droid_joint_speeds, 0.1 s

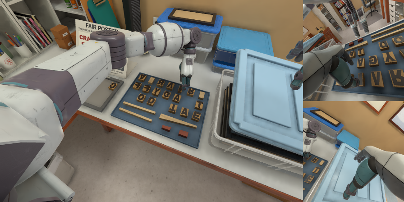R joints 92 49 -54 124 58 -100 60, 652 -168 1199, 0 0 -100, 100 0 0, 119, tips 21 -14 152, 30 130 154, 6 130 155. L joints 92 26 -84 54 111 -100 -122, 754 165 870, -3 -3 -100, 87 50 -4, 37, tips 21 -19 153, 21 -98 155, 8 -54 93. Torso joints 504. Camera 165 37 1464, 52 30 -80, 50 -87 0

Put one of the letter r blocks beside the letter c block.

[0.00, -0.01, -0.01, -0.01, -0.01, 0.00, 0.00, 0.00, 0.000, 0.000, 0.000, 0.000, 0.000, 0.000, 0.000, 0.000, 0.000, 0.12, -0.76, -0.28, -0.85, -0.35, -0.46, -1.22, 0.69, 0.000, 0.000, 0.000, 0.000, 0.000, 0.000, 0.000, 0.000, 0.000, 0.002]
